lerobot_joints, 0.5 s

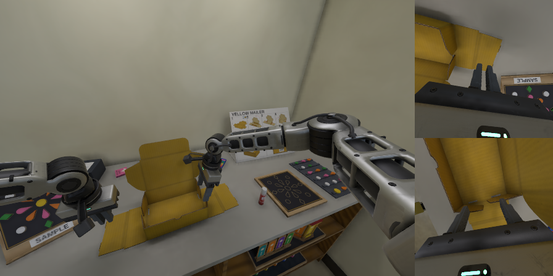R joints 94 36 -111 88 -77 60 -43, 494 -137 857, 3 24 -97, 100 -1 2, 68. L joints 106 40 -121 106 86 -63 68, 464 176 882, 18 0 -98, -4 100 0, 10. Torso joints 387. Base. Camera 124 -29 1289, 84 -29 -46, -32 -95 0
{"right_j1.pos": 93.5, "right_j2.pos": 36.5, "right_j3.pos": -110.9, "right_j4.pos": 87.8, "right_j5.pos": -77.4, "right_j6.pos": 60.2, "right_j7.pos": -43.1, "right_grip.pos": 62, "left_j1.pos": 105.7, "left_j2.pos": 39.9, "left_j3.pos": -120.7, "left_j4.pos": 105.9, "left_j5.pos": 86.2, "left_j6.pos": -62.9, "left_j7.pos": 67.9, "left_grip.pos": 9, "t1.pos": 386.6, "forward.pos": 0.0, "left.pos": 0.0, "turn_left.pos": 0.0}

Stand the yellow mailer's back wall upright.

{"right_j1.pos": 91.9, "right_j2.pos": 35.4, "right_j3.pos": -111.6, "right_j4.pos": 85.9, "right_j5.pos": -77.1, "right_j6.pos": 60.2, "right_j7.pos": -43.9, "right_grip.pos": 63, "left_j1.pos": 95.7, "left_j2.pos": 40.2, "left_j3.pos": -120.4, "left_j4.pos": 88.2, "left_j5.pos": 94.6, "left_j6.pos": -62.6, "left_j7.pos": 48.2, "left_grip.pos": 0, "t1.pos": 385.7, "forward.pos": -0.2, "left.pos": -0.1, "turn_left.pos": 0.0}
